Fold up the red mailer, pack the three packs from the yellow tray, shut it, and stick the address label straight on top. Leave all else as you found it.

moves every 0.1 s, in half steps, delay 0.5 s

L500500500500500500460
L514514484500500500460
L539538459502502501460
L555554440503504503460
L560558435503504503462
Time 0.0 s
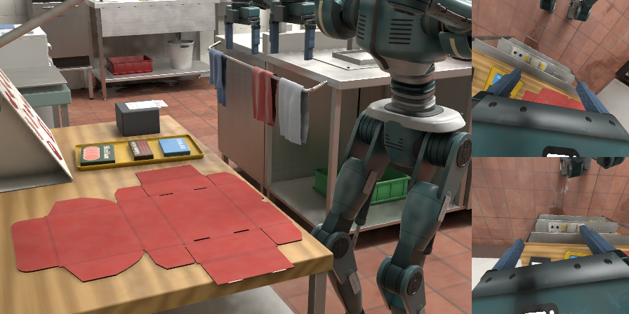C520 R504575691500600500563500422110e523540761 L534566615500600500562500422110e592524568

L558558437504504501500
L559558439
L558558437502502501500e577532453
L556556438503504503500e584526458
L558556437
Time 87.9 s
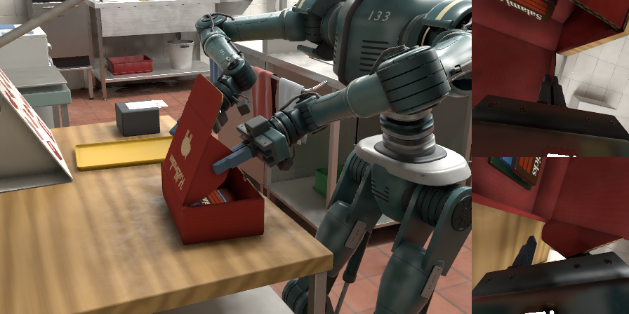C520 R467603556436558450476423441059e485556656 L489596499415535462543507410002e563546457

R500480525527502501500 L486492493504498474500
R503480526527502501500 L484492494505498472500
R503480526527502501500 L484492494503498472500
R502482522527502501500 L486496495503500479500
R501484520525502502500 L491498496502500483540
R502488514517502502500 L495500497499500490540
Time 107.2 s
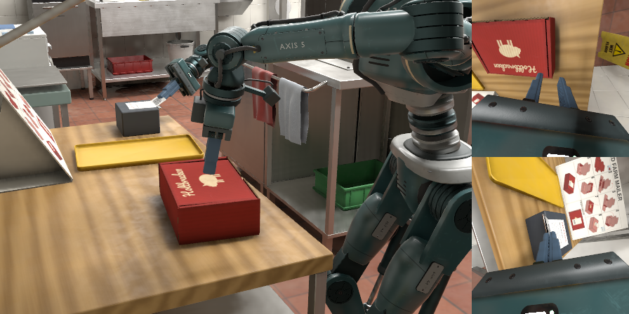C520 R443608677442545432453413484000e548568702 L488593491483597515499515401030e568529459

R500434494495500512500
R511432462498500509500
R522440424499502504500
R532460399
R537478389
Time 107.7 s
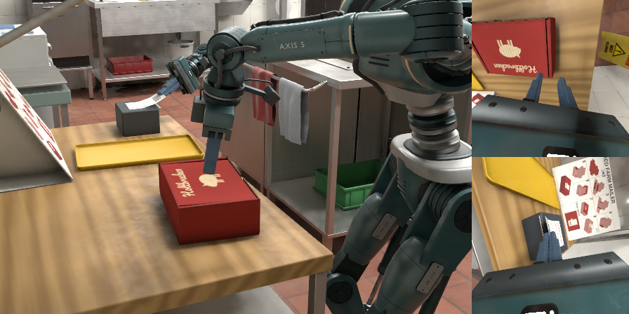C520 R443604677439540432457411485000e549568703 L488592491483597515499515401030e568529459

R538490385499500502500
R538494385499502502500
R537496387
R534496392
R528498410498500501500
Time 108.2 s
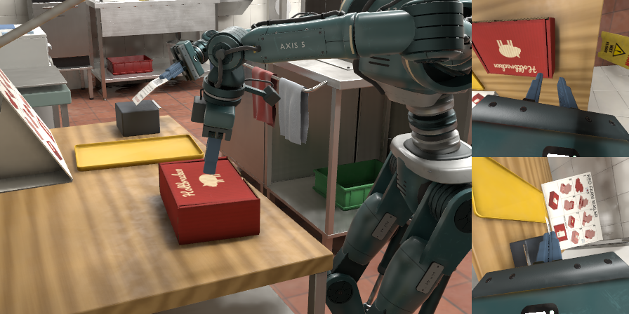C520 R448589660437536432462408487000e556562708 L488592491483597515499515401030e568529459

R523500430
R520502441
R520502441500500500500
R523502430e482546480
R526504419501502502500e482574470
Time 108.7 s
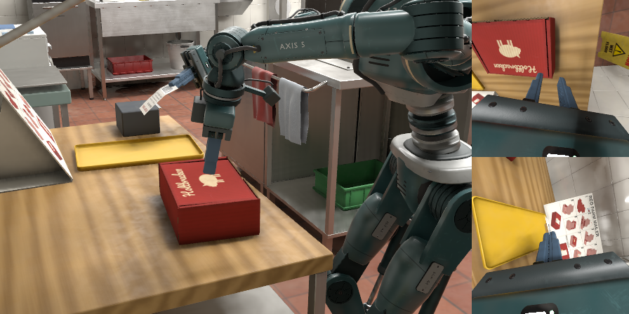C520 R457588630435535432463408488000e556559709 L488593491483597515499515401030e568529459

R528504410
R532502399499504502500
R534504390
R536504385499502502500e462578419
R536504385499502502500e464570410
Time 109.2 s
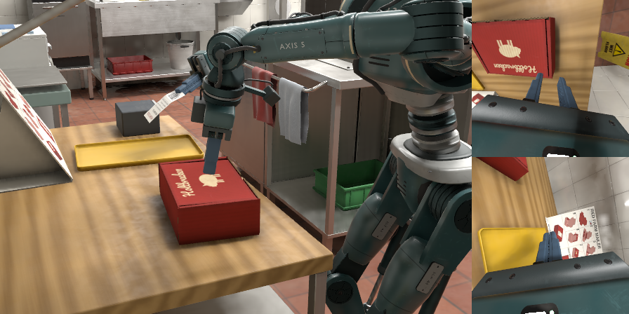C520 R463589612435534432464408488000e550562706 L488593491483597515499515401030e568529459

R539506387501502502500e468566401
R537508387501502502500e475560395
R536510385501502502500e482554389
R536508385e487546388
R538508385499502502500e493538386
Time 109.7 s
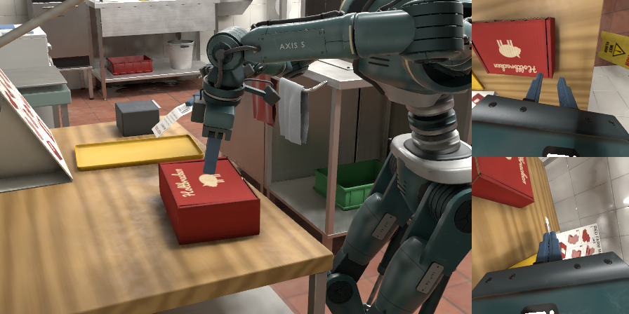C520 R472590584433533433465407490000e542584690 L488592491483597515499515401030e568529459

R538508385e500530386
R539508387e506522387
R533508405500502500500e508512405
R519504447
hold
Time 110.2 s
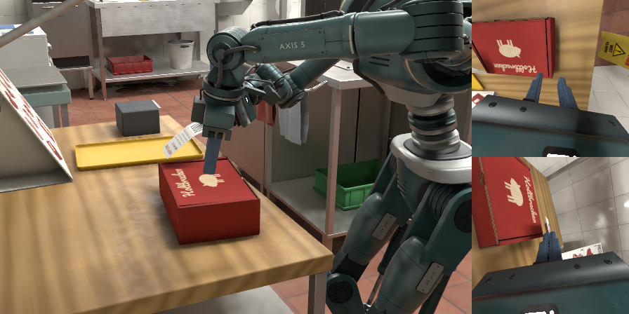C520 R482592553431532435466406490000e536599661 L488593491483597515499515401030e568528459

R501500502500498500500
hold
hold
R500516500 L484514533495498495500
R501532502 L468528568492498492500
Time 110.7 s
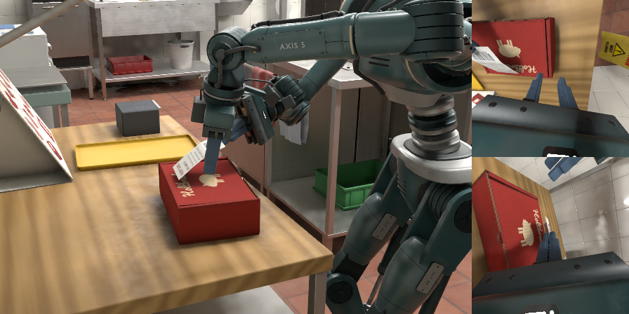C520 R490593530430531436467406491000e537604636 L488592491483597515499515401030e568529459

R505540505 L460534587489498490500
R509536504 L464532584489496490500e420490566
R515534502 L468530585489496490500
R517532504 L471528586489496490500
R514526505e515510509 L475528587489498490500
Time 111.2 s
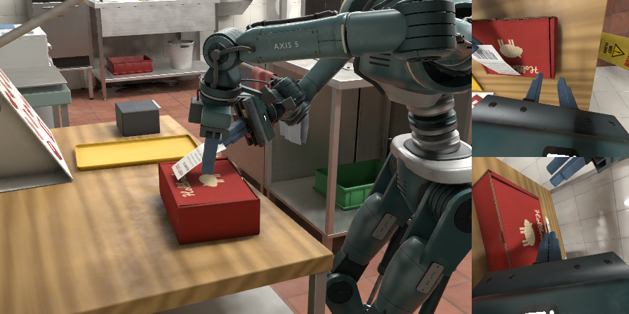C520 R490596530430531435467406491000e537604636 L486594496485598513500513401030e565528460

R509518504e508504508 L480528584492498492500
R504508501e503502503 L489534552495498495500
Re500502500 L496540517
L499540498
L499532498
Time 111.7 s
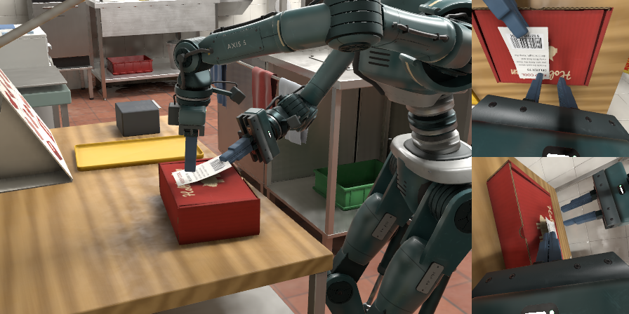C520 R493605532430531435467406491000e543609638 L477603519494600503504503400030e544527478

L500518500
hold
hold
R502500499498500501511
hold
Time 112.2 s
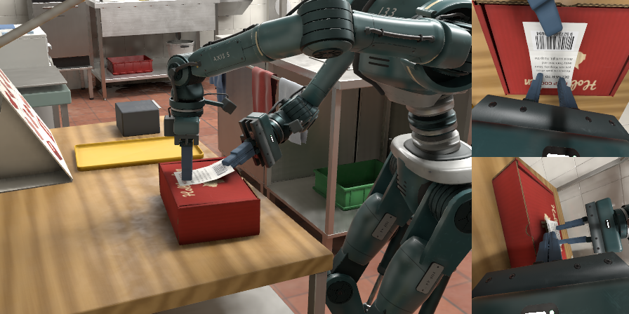C520 R494607532430531435467406491000e544610639 L475612528497600499505499400030e536532489

hold
hold
R501500504
R515492519
R528478536501500498519 L500510500
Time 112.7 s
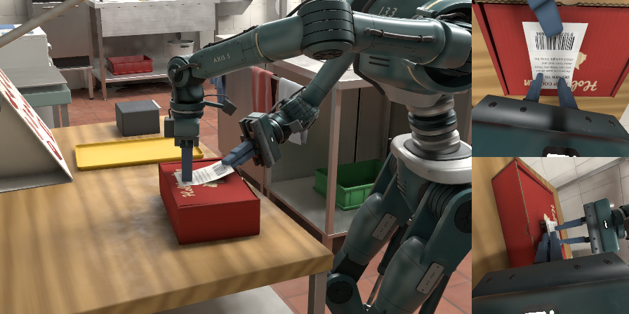C520 R494607532430530436467406491003e544610639 L475612528497600499505499400030e535532489

R517460560502500493500e490488548 L502492499
R500446579503500489500e473472563 L509476502
R487448594503500487500e471464578 L535476509
R483458602505500486500e477462587 L558496516
R478468605505500486500e487458594 L544520511
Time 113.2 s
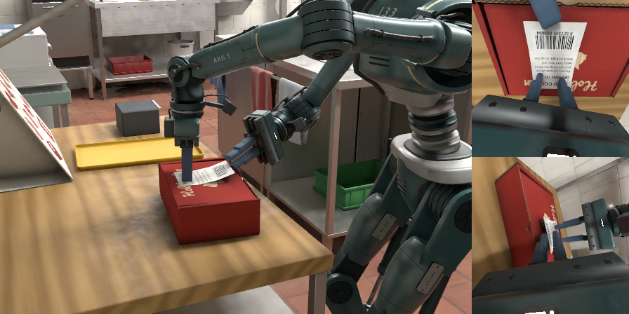C520 R497605534430530435467406491011e545610641 L475612528497600499505499400030e535532489

R474476606505500486500e495452600 L516534504
R470484607503500487500e506446604 L501528502
R472486600503500489500e515444597 L501510502
R483494562502500491500e512462561 L502492501
R493500522 L511474503
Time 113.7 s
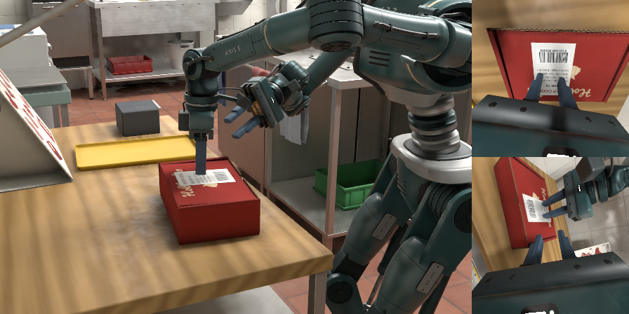C520 R496593558434540436457410489030e540604658 L483610530497600499505499400030e538528486

L535474509e516470490
L558494516e517476485
L545522513
L516536504
L500528500
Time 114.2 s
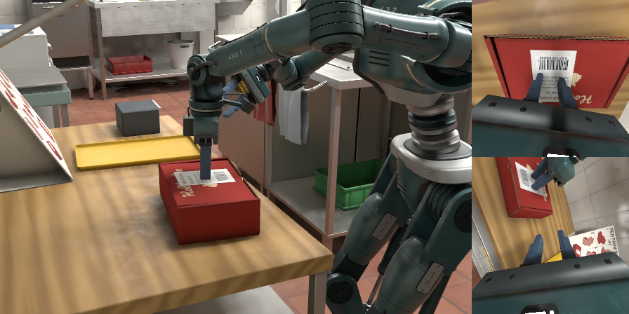C520 R490590580438547437449415486030e542591682 L484611531497600499505499400030e538529485

L500512500
hold
hold
hold
hold
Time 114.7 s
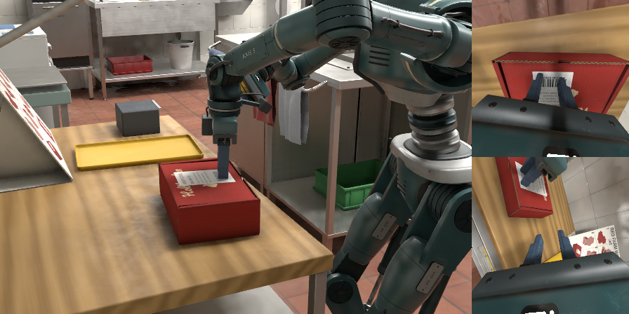C520 R490590580438547437449415487030e542591683 L493613533497600499505499400030e541526483

R496500499
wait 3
L500484500
L499454496
R500500500 L501428479504500501500
L508422459507500502500e547466459
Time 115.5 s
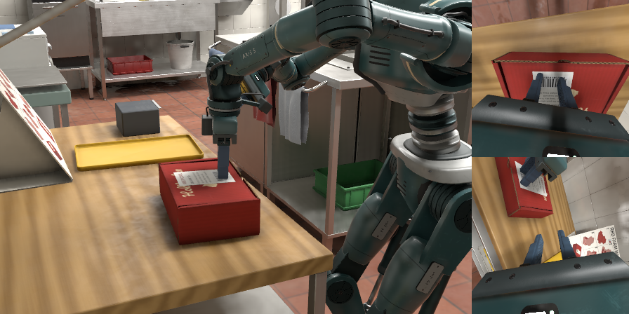C520 R490590580438547437449415487030e542591683 L493613533497600499505499400030e541527483

L511432439509500502500
L510444427509500502500
L510458421509500502500
L513466416509500502500
L514474412509500502500e562512453
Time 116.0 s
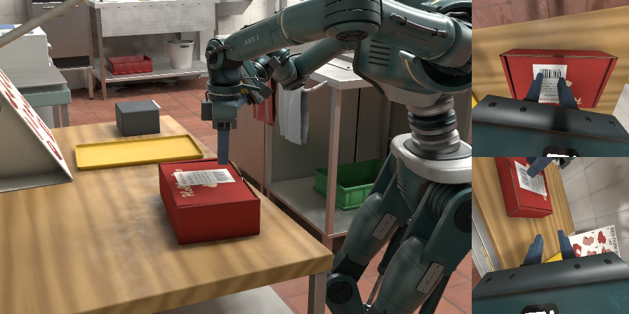C520 R490590580438547437449415487030e542591683 L493602530497600501505501400030e544524480

L512478410509502502500e560512460
L511482415509502502500
L510486421507500502500
L507492449
L505498478502500499500
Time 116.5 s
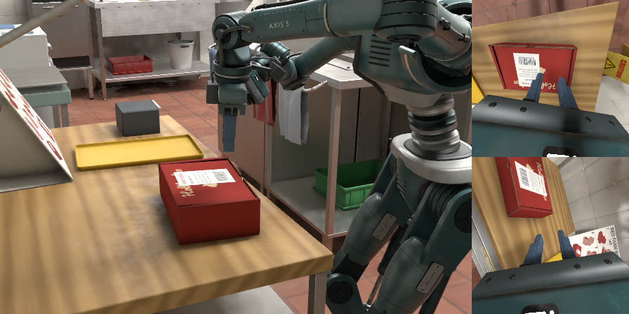C520 R490590580438547437449415487030e542591683 L496589510494599509505510401030e560522465

L501500496
hold
hold
hold
hold
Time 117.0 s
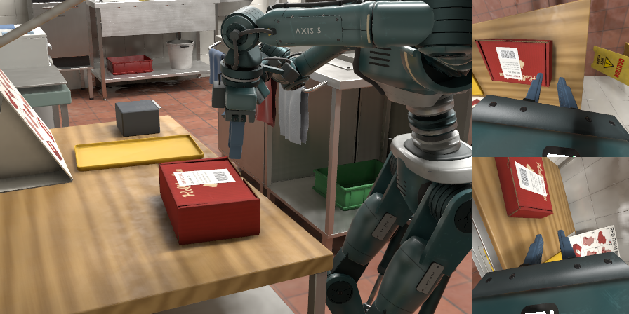C520 R490590580438547437449415486030e542591683 L499585491492598516504516401030e573526457

hold
hold
hold
hold
hold
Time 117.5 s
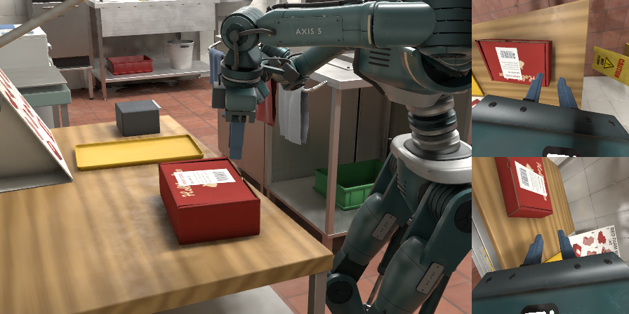C520 R490590580438547437449415487030e542591682 L499585491493598516504516401030e574526456

hold
hold
hold
hold
hold
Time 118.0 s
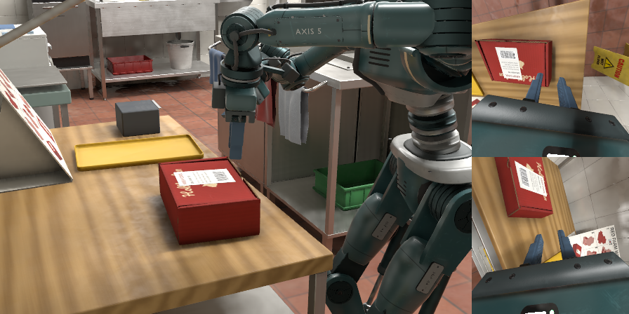C520 R490590580438547437449415487030e542591682 L499585491493598516504516401030e574526456

done
